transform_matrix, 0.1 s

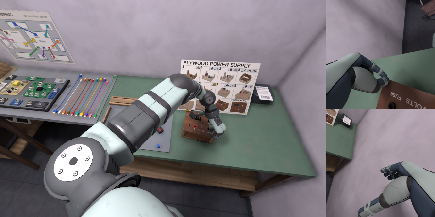R 331 -454 549, 0 0 -100, 100 0 0, 81, tips 13 -10 103, 18 89 104, 3 90 105, -11 90 102. L 533 118 95, 0 -4 -100, 15 99 -4, 0, tips 13 -36 102, 14 -45 104, 5 -38 53, -8 -36 47. Base. Head 43 52. Camera 108 50 764, 45 42 -79, 69 -73 0
right matrix: 0.000 1.000 -0.001 0.331 1.000 0.000 0.002 -0.454 0.002 -0.001 -1.000 0.549; gripper: 0.081; thumb: 0.013 -0.010 0.103; index: 0.018 0.089 0.104; middle: 0.003 0.090 0.105; ring: -0.011 0.090 0.102
left matrix: -0.988 0.154 -0.002 0.533 0.154 0.987 -0.036 0.118 -0.003 -0.036 -0.999 0.095; gripper: 0.000; thumb: 0.013 -0.036 0.102; index: 0.014 -0.045 0.104; middle: 0.005 -0.038 0.053; ring: -0.008 -0.036 0.047
base: 0.000 0.000 0.000
head: 0.757 0.906

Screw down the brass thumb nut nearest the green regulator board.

right matrix: 0.000 1.000 -0.002 0.332 1.000 0.000 0.002 -0.453 0.002 -0.002 -1.000 0.549
left matrix: -0.928 0.373 -0.008 0.536 0.373 0.927 -0.039 0.118 -0.007 -0.039 -0.999 0.095; thumb: 0.013 -0.039 0.101; index: 0.015 -0.043 0.102; ring: -0.008 -0.037 0.047
